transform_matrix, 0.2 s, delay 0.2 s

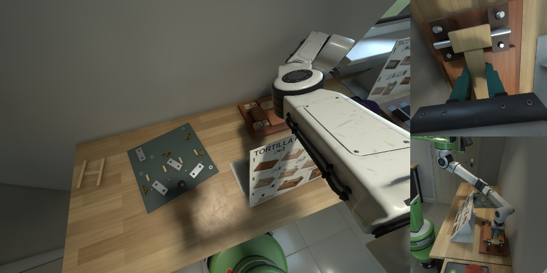R 824 -381 115, 0 1 -100, -100 0 0, 29. Base. Head -17 63. Camera 503 176 619, 43 -13 -89, -29 -96 0
matrix: -0.001 -1.000 0.001 0.824 -1.000 0.001 0.006 -0.381 -0.006 -0.001 -1.000 0.115; gripper: 0.029
base: 0.000 0.000 0.000
head: -0.299 1.100

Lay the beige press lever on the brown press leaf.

matrix: -0.001 -1.000 0.001 0.824 -1.000 0.001 0.008 -0.382 -0.008 -0.001 -1.000 0.109; gripper: 0.018
head: -0.298 1.100
